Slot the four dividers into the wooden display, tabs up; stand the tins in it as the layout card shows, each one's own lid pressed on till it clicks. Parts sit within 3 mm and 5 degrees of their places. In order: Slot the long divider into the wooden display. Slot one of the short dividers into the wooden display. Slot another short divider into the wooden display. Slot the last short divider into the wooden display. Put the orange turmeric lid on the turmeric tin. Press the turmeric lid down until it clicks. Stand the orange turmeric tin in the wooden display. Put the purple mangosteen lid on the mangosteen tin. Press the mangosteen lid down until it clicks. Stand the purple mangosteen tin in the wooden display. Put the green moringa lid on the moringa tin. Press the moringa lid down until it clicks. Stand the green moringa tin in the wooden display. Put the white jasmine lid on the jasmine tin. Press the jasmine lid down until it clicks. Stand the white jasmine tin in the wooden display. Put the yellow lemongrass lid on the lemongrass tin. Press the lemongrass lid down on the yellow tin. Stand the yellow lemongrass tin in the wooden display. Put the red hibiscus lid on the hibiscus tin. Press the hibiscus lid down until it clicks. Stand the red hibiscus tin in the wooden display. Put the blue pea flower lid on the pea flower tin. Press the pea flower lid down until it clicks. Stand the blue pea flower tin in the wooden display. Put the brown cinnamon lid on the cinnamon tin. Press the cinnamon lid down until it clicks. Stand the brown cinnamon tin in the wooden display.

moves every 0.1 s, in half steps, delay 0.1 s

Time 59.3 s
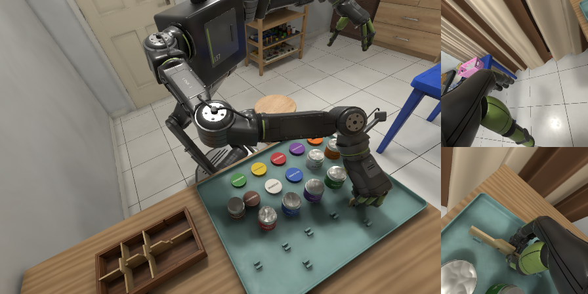C547 R574631318500600500545500411004t515537624i523556625m506555625r490540566l479539559e485575341 L601589442499600501423499563096t515512623i521394624m504394625r487393622l472396602e584564531

Rt500499500i500495500m500501500
Rt500501500i500500499m500498499
Rt500506498i499499499m500496498r500500499l500500499
R496488502t500507498r500500497l500500497
R496466502i500498499
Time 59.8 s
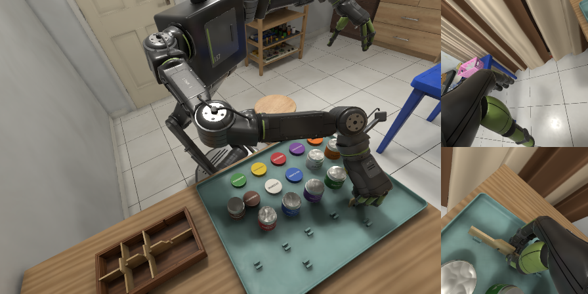C547 R574631318500600500545500411001t515538624i523554625m507554626r490540564l479539558e485575341 L601589442499600501423499563096t515512623i521394624m504394625r487393622l472396602e584564531

R497436499i500497499m499495498r500500497
R496412497r500500497l501501498
R483412497500504500500l501501498
R460434495500512500500m500497498r500501498l500501498
R431464491500522500500
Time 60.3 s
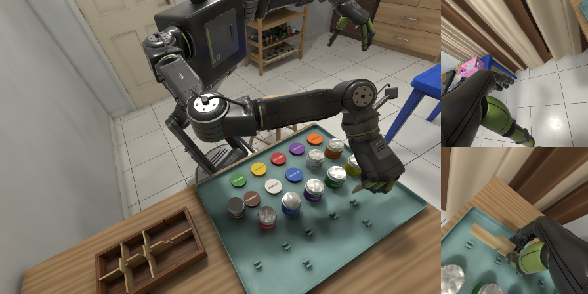C547 R570612317500600499541499409000t515538624i524554625m506553625r491540560l479540555e482566337 L601589442499600501423499563096t515512623i521394624m504394625r487393622l472396602e584564531

R405486488500532500500e441506475
R391498486499538503500r499501498l500501499
R387504486499538503500
R387504488499538503500
R387504488501538502500
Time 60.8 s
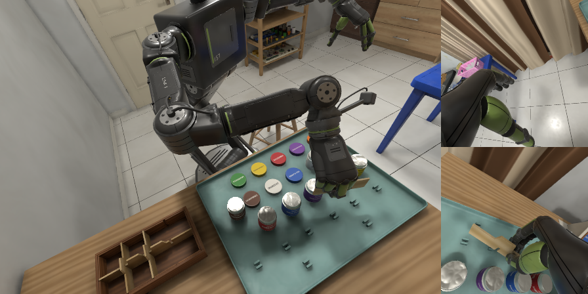C547 R543611313500600498510498401001t515538624i524554625m507553625r490542558l478541553e463567331 L601589442499600501423499563096t515512623i521394624m504394625r487393622l472396602e584563531

R387502488500538500500
R387502486498540501500
R387504486499540503500
R389504487501538502500
R389504487501538502500
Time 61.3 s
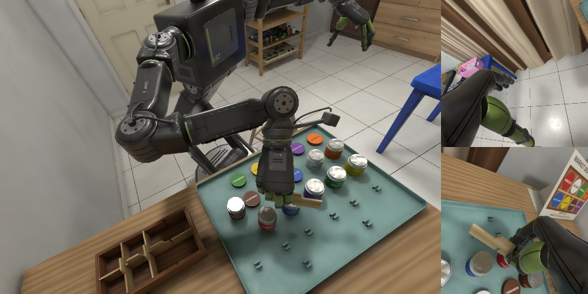C547 R514612310499600498475498403001t515538624i524554625m507553625r490542558l478541553e443567329 L601589442499600501423499563096t515512623i521394624m504394625r487393622l472396602e584564531

R387504488499538503500
R389502487499538503500
R389502487499538503500
R390502489498538501500
R390502489498540501500
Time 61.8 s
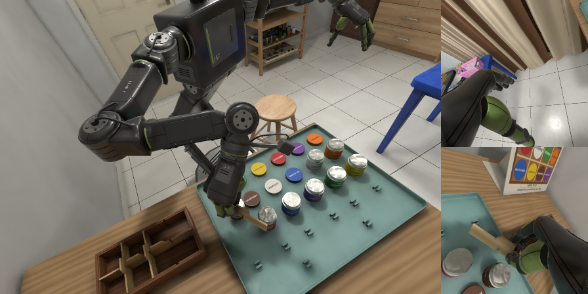C547 R484614306498600497443496418001t515538624i524554625m507553625r490542558l478541553e423565332 L601589442499600501423499563096t515512623i521394624m504394625r487393622l472396602e584564531

R389502487498540501500
R389502487499538503500
R390500489501536502500
R390500489500538500500
R402500490498534501500t501506498m499497499
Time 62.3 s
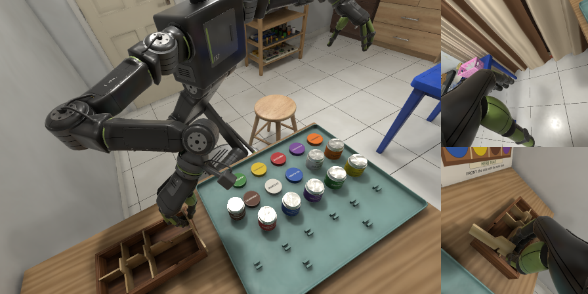C547 R455615302497600498418496443001t515538624i524554625m507553625r490542558l478541553e405559340 L601589442499600501423499563096t515512623i521394624m504394625r487393622l472396602e584564531

R423500493499526503500
R454498496498516501500
R479498499500508500500
hold
hold
